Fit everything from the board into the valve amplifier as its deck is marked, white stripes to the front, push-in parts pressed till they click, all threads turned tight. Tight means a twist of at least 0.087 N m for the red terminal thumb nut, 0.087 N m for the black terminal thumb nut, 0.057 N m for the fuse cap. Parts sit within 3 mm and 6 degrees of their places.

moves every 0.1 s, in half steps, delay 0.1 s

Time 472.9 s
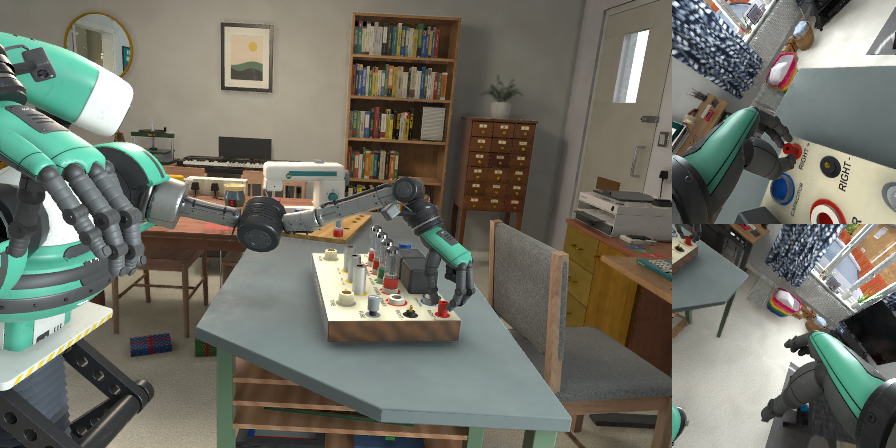C514 R441536361500600500599500485096t515488623i521606624m504606625r487607622l472604602e366544326 L556588471499600500415499552018t515471624i524437625m505438625r491460559l479461554e462567512

L498500499500382500500t500497500i500501500m501501500r499499507l500500506e503494466
L498500496502382501500t500496500i500504500m501503500
L498498499502386501500t500496500
L498498499503424499500t500501500i500504500m500504500
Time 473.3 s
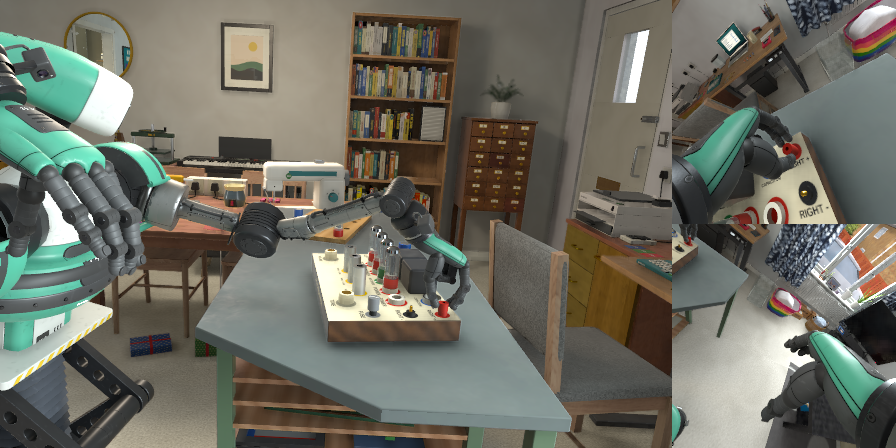C514 R441536361500600500599500485096t515488623i521606624m504606625r487607622l472604602e366544326 L555588471500600499404500471016t515470624i524438625m506438625r490460565l478461559e462567506

L498498499503470499500t501498500i499500500m500499500
L500500500502494501500t501490498i499503499m500503499r500500498l501500498
L499500502t502483494i499507497m499506497r500500497
L499500502502506501500t502481493i499509497m499508497l501500497
